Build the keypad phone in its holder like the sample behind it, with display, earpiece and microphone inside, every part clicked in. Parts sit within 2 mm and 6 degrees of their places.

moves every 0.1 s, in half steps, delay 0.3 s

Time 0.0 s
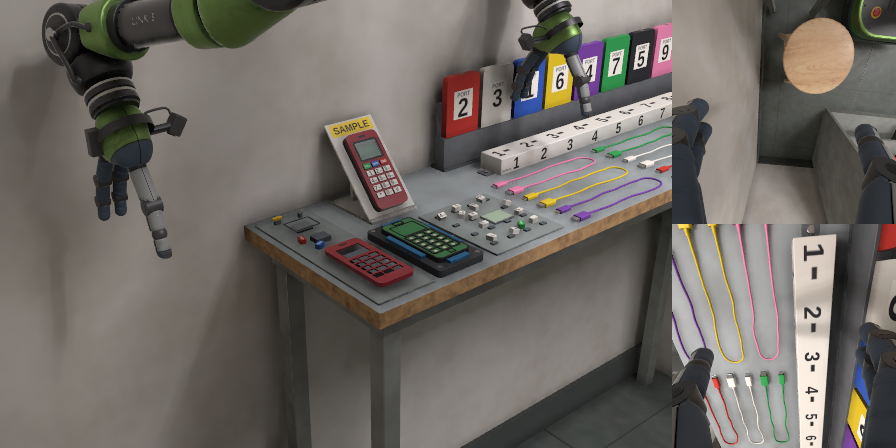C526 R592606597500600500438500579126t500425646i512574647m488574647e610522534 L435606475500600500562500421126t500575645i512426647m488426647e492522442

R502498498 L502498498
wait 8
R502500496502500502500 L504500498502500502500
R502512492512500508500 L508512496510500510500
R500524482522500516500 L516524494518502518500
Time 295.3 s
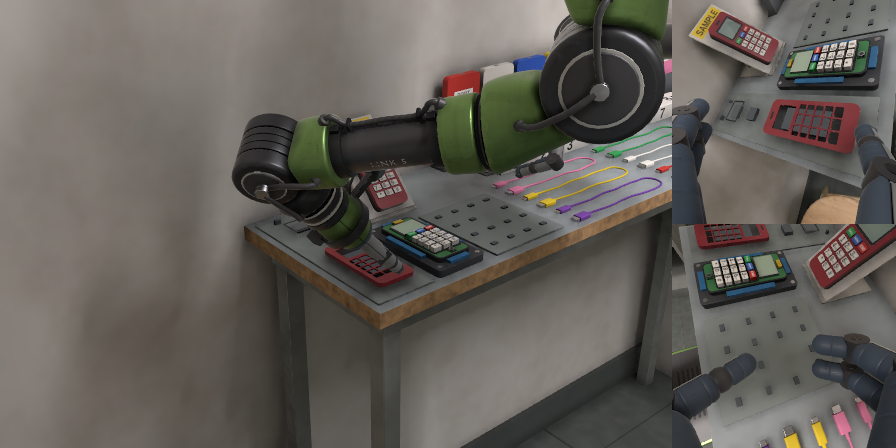C526 R562615541430570485464483592044t500469629i512530631m488530631e639550495 L503615490518552584568554451126t500575646i512426647m488426647e558549425

hold
hold
L502496504496514506500t500496500i500504500m500504500
L504496510492530514500t500488500i500512500m500512500
L506496518484546522500t500488500i500512500m500512500
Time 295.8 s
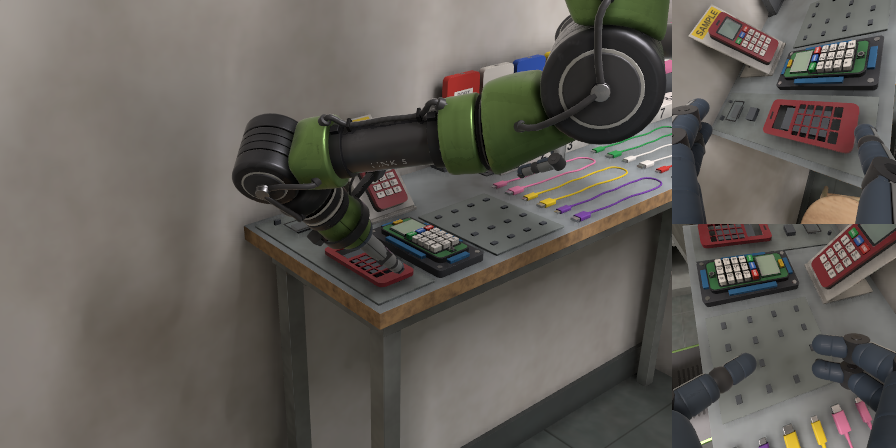C526 R563615541430570485463483591044t500469629i512530631m488530631e639550495 L503615490518552584568555451126t500575646i512426647m488426647e558549425

L508498522478554526500t500489500i500511500m500511500
L508502524472558530500t500489500i500511500m500511500
L508506524472560534500t500489500i500511500m500511500
L508508522472560538500t500489500i500511500m500511500
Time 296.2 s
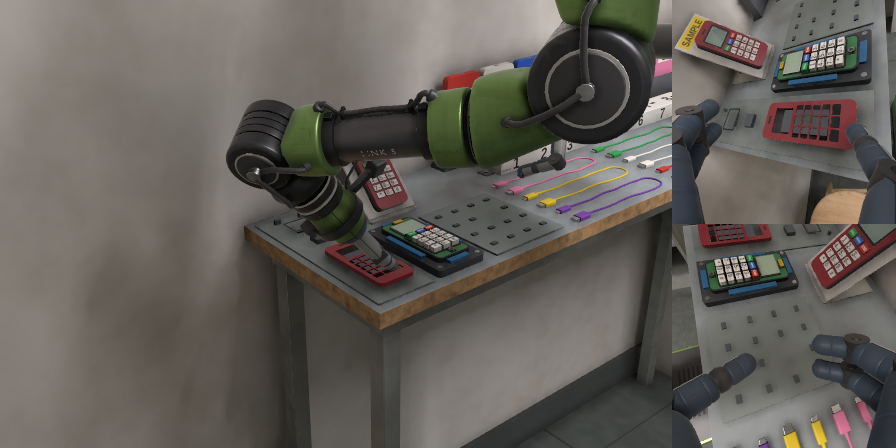C526 R563615541430570485463483591044t500469629i512530631m488530631e639550495 L504615492528559576553556437108t500563646i512438647m488438647e554550427

L508510520472558540500t500494500i500503500m500503500
L508512518472558542500t500488500i500509500m500510500
L510516518472558542500t500498500i500503500m500503500
L508518516474558542500t500498500i500504500m500504500
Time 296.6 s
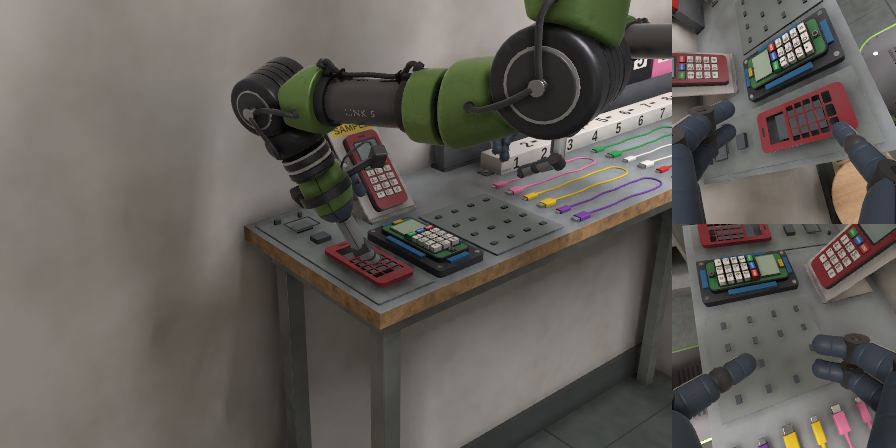C526 R563615541430570485463483591044t500469629i512530631m488530631e639550495 L505617495538575555520552417085t500552646i512450647m488450647e549549429

L508520514478558544500
L508520510480558542500
L508522508482560542500
L508522508484560540500
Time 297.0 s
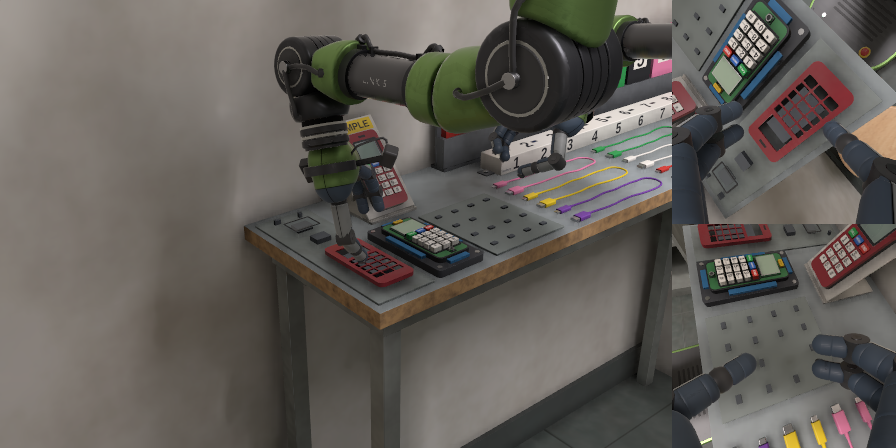C526 R563615541430570485463483591044t500469629i512530631m488530631e639550495 L506620498531591528477536410073t500545646i512455647m488456647e548549433

L508522506488560536500
L506518504490550528500
L502512502492536518500
L502506500496520510500
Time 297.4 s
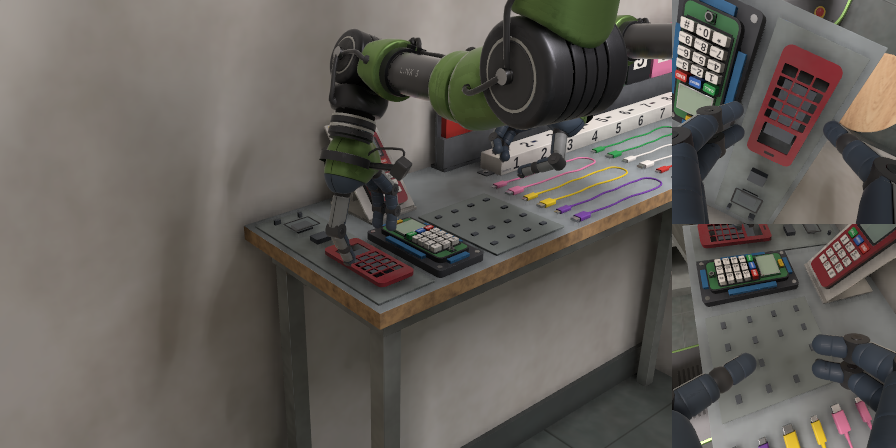C526 R563615541430570485463483591044t500469629i512530631m488530631e639550495 L507624499514599508439515422072t500545646i512456647m488456647e549549433

hold
hold
hold
L500512498500500500500
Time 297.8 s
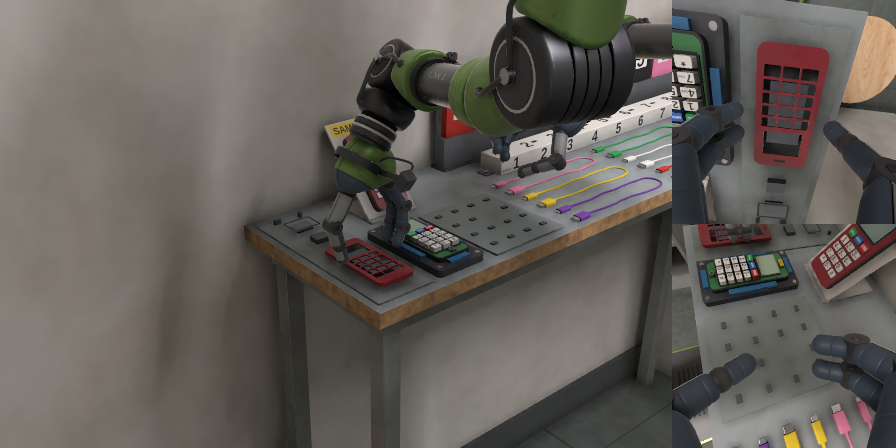C526 R563615541430570485463483591044t500469629i512530631m488530631e639550495 L507627500502600501421502439072t500545646i512456647m488456647e550549432

L500522498
L500526498
L500522498
L500514498
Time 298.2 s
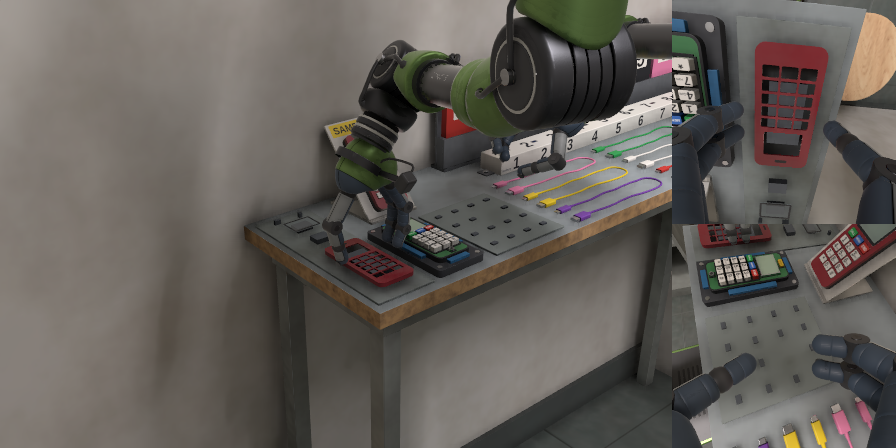C526 R563615541430570485463483591044t500469629i512530631m488530631e639550495 L507627500501600501420501440072t500545646i512456647m488456647e550549432

L500508498
hold
hold
hold
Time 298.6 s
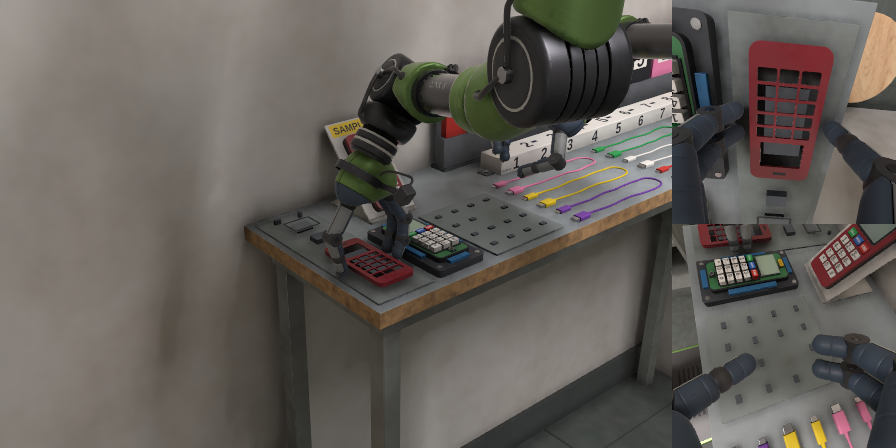C526 R563615541430570485463483591044t500469629i512530631m488530631e639550495 L507631500501600501420501440072t500545646i512456647m488456647e550549433

Lt500493500i500508500m500508500
Lt500499500i500501500m500501500
Lt500497499i500502499m500503499
Lt500495500i500505500m500505500
Lt500495500i500505500m500505500
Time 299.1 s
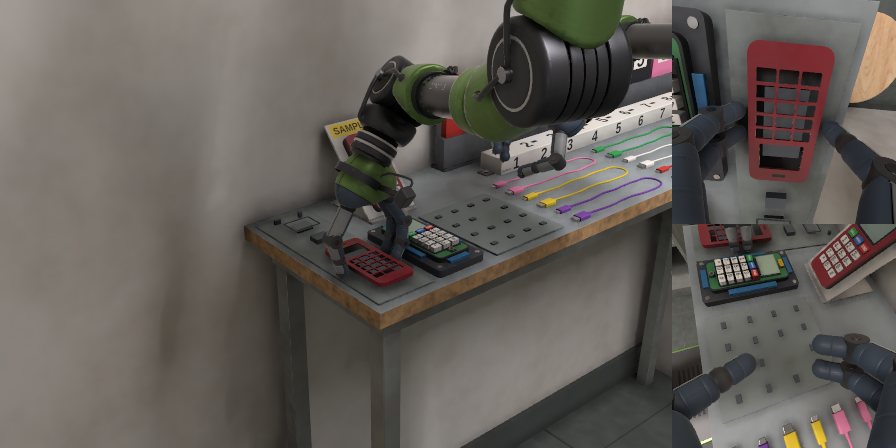C526 R563615541430570485463483591044t500469629i512530631m488530631e639550495 L507632500501600501420501440065t500542646i512460647m488460647e550549433

Lt500495500i500505500m500505500
Lt500498500i500501500m500501500
Lt500497499i500502499m500502499
L502498498t500496499m500503499
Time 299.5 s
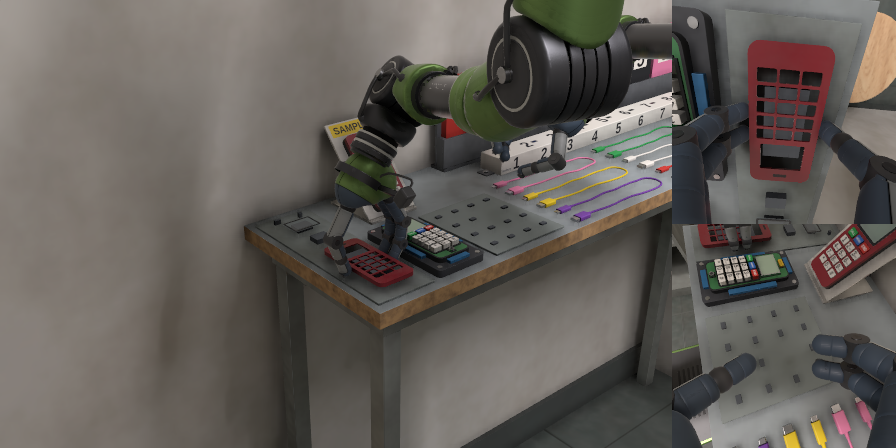C526 R563615541430570485463483591044t500469629i512530631m488530631e639550495 L507632500501600501420501440059t500539646i512462647m488463647e550549433

L502494498i500503500
L502486498m500503500
L500476500
L508468506
L524466516
L544470530
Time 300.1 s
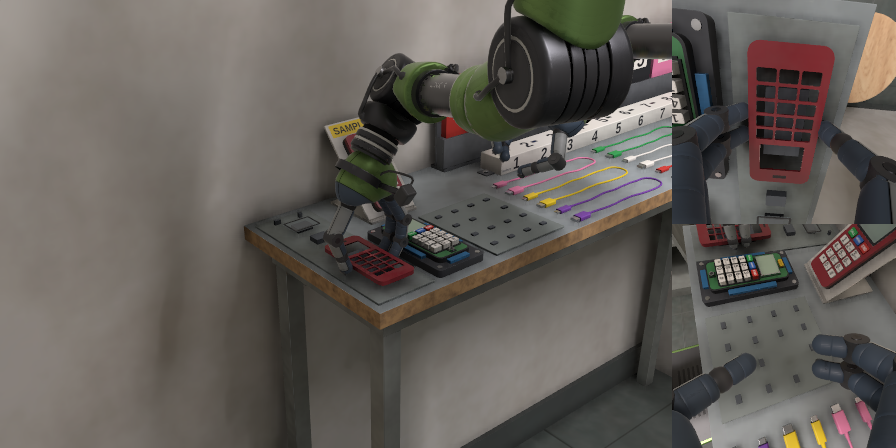C526 R563615541430570485463483591044t500469629i512530631m488530631e639550495 L507630500501600501420501440059t500538645i512462647m488462646e550549432

L562476544
L574484556
L582492560
L574500552
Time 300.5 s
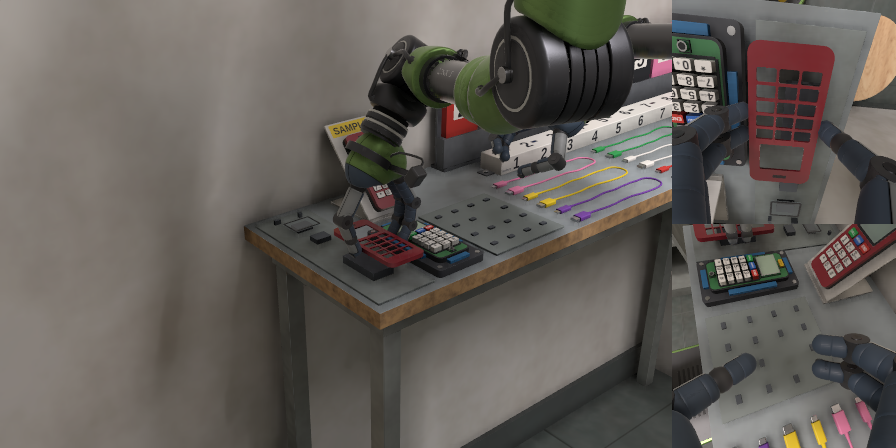C526 R563615541430570485463483591044t500469629i512530631m488530631e639550495 L512625503501600501420501440059t500538645i512462647m488462646e550549432

L558508540
L536508524
hold
hold
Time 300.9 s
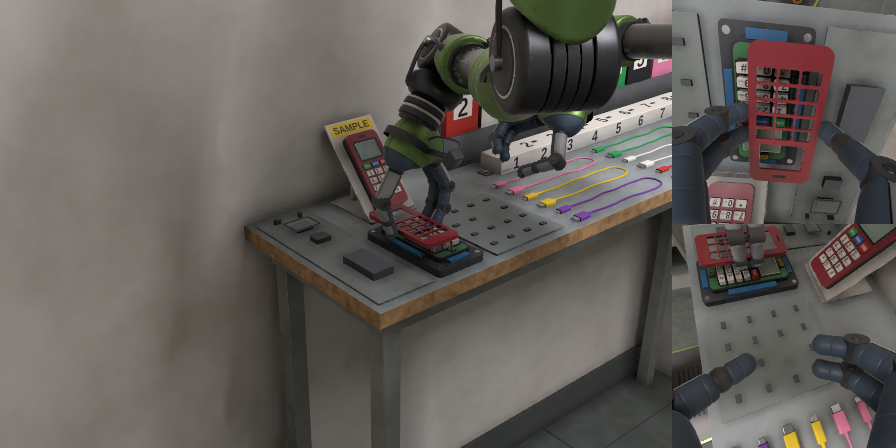C526 R563615541430570485463483591044t500469629i512530631m488530631e639550495 L525624513500600501420501440059t500538645i512462647m488462646e550549439

hold
hold
L500510498500500498500
L502520500
L502522500500502498500
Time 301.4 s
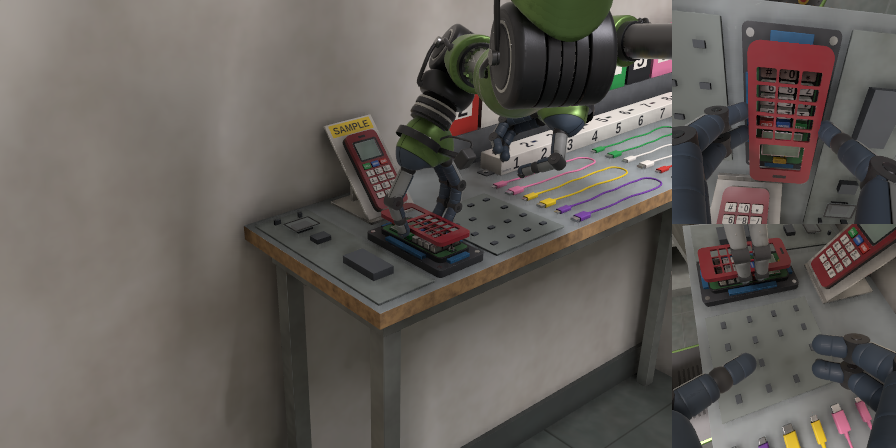C526 R563615541430570485463483591044t500469629i512530631m488530631e639550495 L528625516501600501420501440059t500538645i512462647m488462646e550548442

L502516498t500498500i500502500
Lt500499500i500501500m500501500
L500504498500500500500t500501500i500499500m500499500
Lt500502500i500498500m500498500
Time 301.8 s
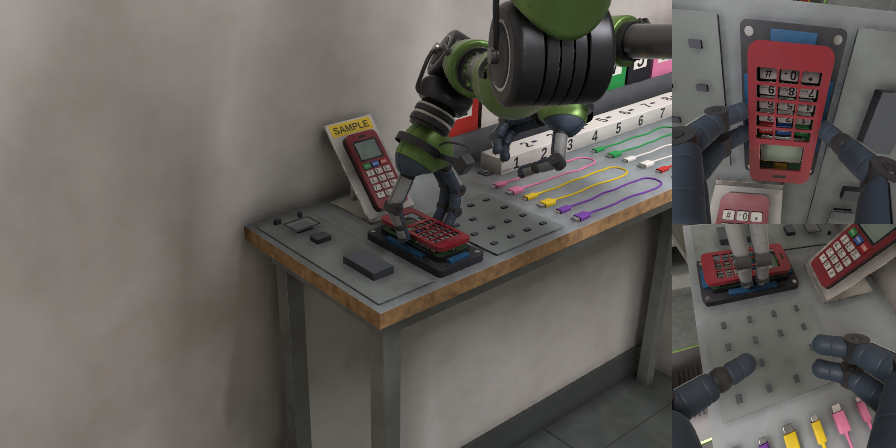C526 R563615541430570485463483591044t500469629i512530631m488530631e639550495 L528628516502600501420502440059t500538645i512462647m488462646e550548443

L500500498t500503500i500496500m500496500
Lt500504500i500495500m500495500
Lt500504500
Lm500498500
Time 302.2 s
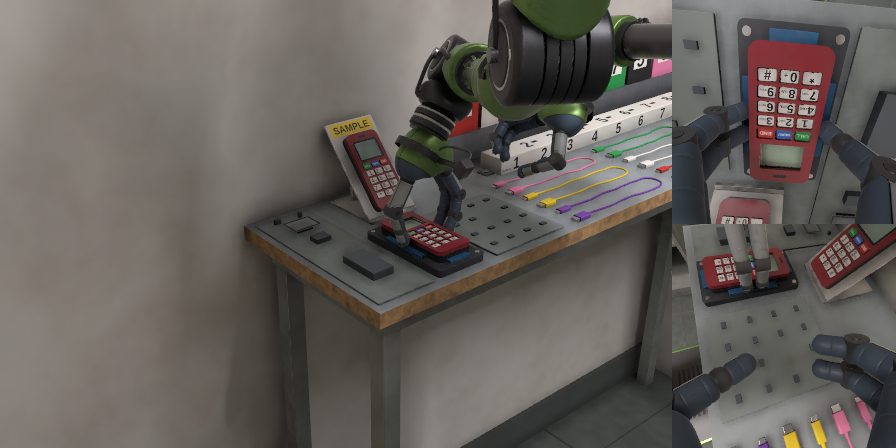C526 R563615541430570485463483591044t500469629i512530631m488530631e639550495 L528629516502600501420502441062t500540645i512461647m488461647e550548444

L500498498
L500492498
L500486498
L500478498
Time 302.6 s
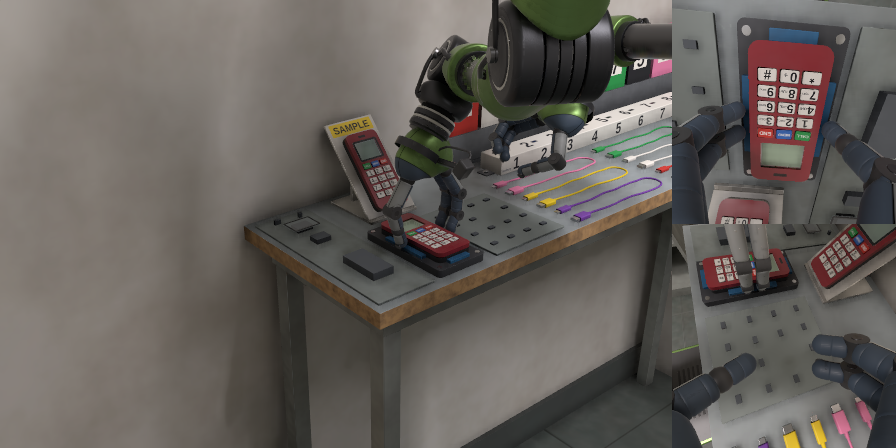C526 R563615541430570485463483591044t500469629i512530631m488530631e639550495 L528629516502600500420502441070t500544645i512457647m488457647e550548444

L500476498
hold
hold
hold
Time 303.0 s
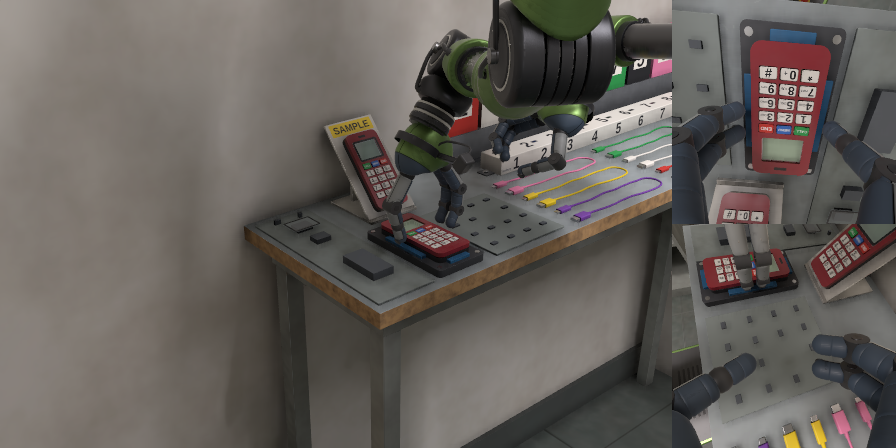C526 R563615541430570485463483591044t500469629i512530631m488530631e639550495 L528627516502600501420502441070t500544645i512457647m488457647e550548443

L502498498
hold
Lt500496500i500504500m500504500
Lt500488500i500512500m500512500
Lt500488500i500512500m500512500
Lt500499500i500501500m500501500
Lt500487497i500510498m500510498
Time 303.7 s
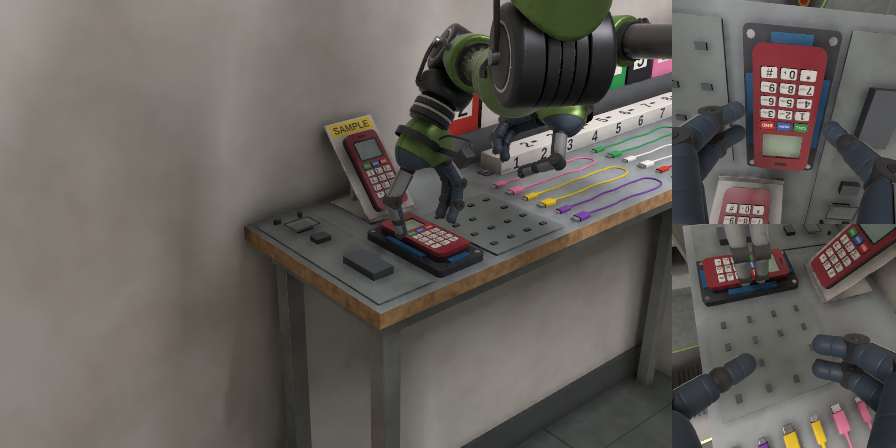C526 R563615541430570485463483591044t500469629i512530631m488530631e639550495 L528625516502600500420502441069t500544645i512458647m488458647e550548442

Lt500496500i500504500m500504500
Lt500487497i500511498m500511498
Lt500474490i500522494m500522494
Lt500503502i500499501m500499501
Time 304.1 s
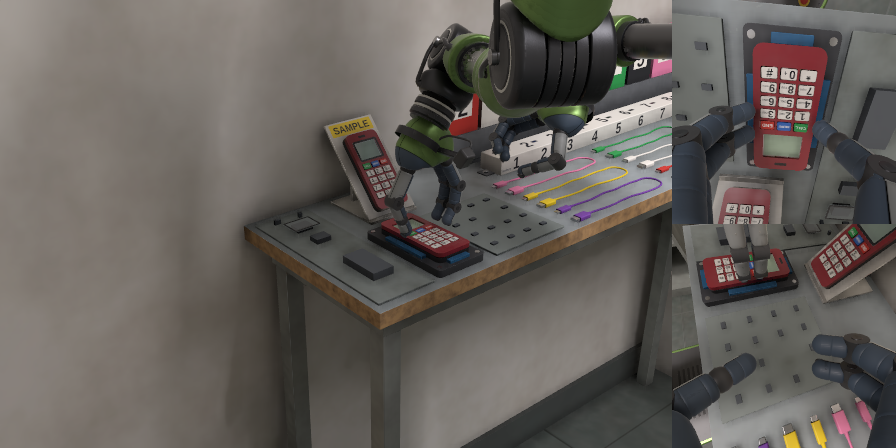C526 R563615541430570485463483591044t500469629i512530631m488530631e639550495 L528625516502600500420502441049t500533645i512467647m488467646e550548442

L500502500500498502500t500511504i500492502
L500504500500498504500t500516505m500488503
L502510498
L502514498
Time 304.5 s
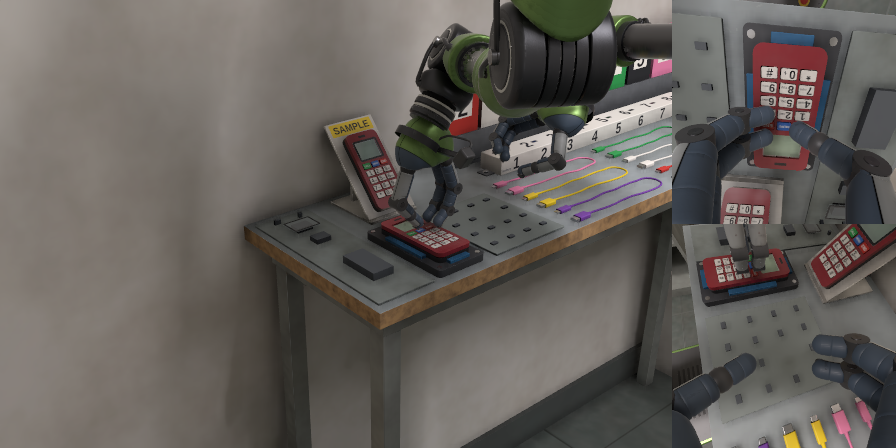C526 R563615541430570485463483591044t500469629i512530631m488530631e639550495 L528625516502600500420502441022t500519643i512480645m488480645e550548442

L500516498
L500518498
L500524496
R498500500 L500528496i500498501m500498501
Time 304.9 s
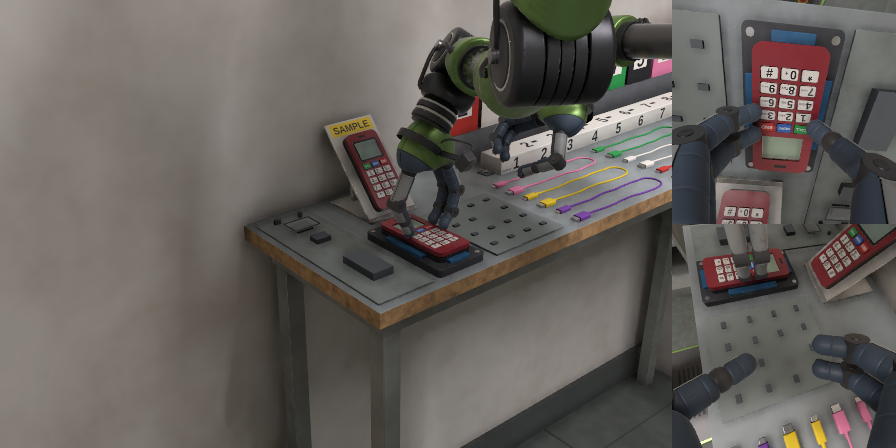C526 R563615541430570485463483591044t500469629i512530631m488530631e639550495 L528626516500600500420501440040t500529645i512472646m488472646e550548443

L498530496
Li500497502m500497502
Lt500497500i500499502m500500502
Lt500492499i500503501m500504501
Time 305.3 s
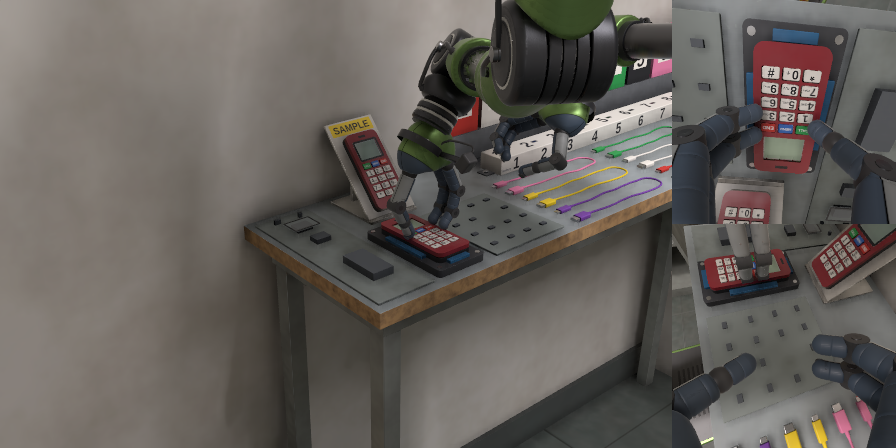C526 R563615541430570485463483591044t500469629i512530631m488530631e639549495 L529627516500600501420501440040t500530645i512473645m488473645e550548444

Lt500487497i500507499m500508499
L498526496t500486497i500508499
L498516496t500490498i500505500m500505500
L500504496t500499500i500497501m500497501
L500496496t500504501i500493502m500493502
L500488496t500506501i500491502m500491502
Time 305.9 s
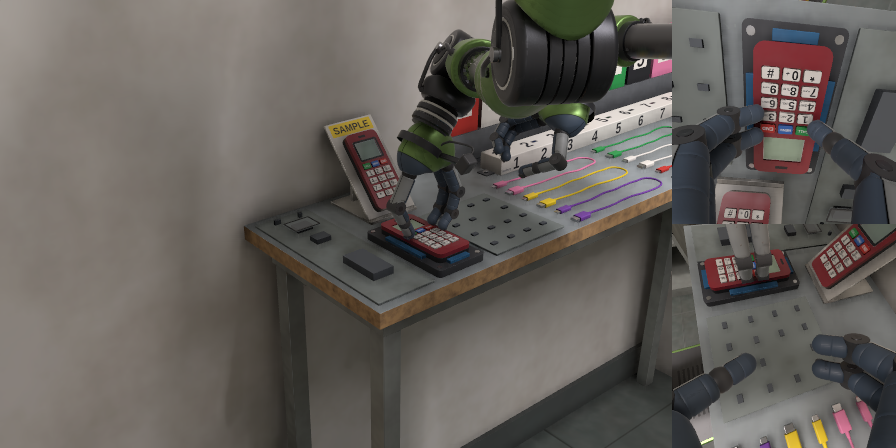C526 R563615541430570485463483591044t500469629i512530631m488530631e639550495 L528627516500600501420501440038t500530645i512474644m488474645e550548444

L500478496t500507501i500490502m500490502
L502472496t500503500i500495501m500494501
L502478496i500499500m500499500
hold
